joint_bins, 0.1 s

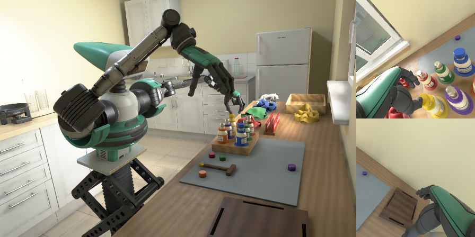R joints 123 38 -69 91 -101 102 -131, 530 -144 381, 0 1 -100, 100 0 0, 96, tips 15 -12 123, 21 106 124, 4 106 125, -13 107 122, -28 104 102. L joints 109 109 -85 124 77 -64 28, 428 453 167, 10 1 -99, -98 -18 -10, 29, tips 14 -26 123, 24 -70 125, 6 -70 125, -10 -40 66, -21 -39 59. Torso joints 205. Base. Camera 789 -793 509, -48 84 -27, 88 47 -8

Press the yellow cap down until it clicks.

128 128 128 128 128 128 128 255 128 128 128 128 128 128 128 128 128 128 128 128 128 128 128 128 128 129 128 128 127 128 93 129 130 128 128 127 128 128 127 128 128 128 128 128 128 128 128 128 128 128
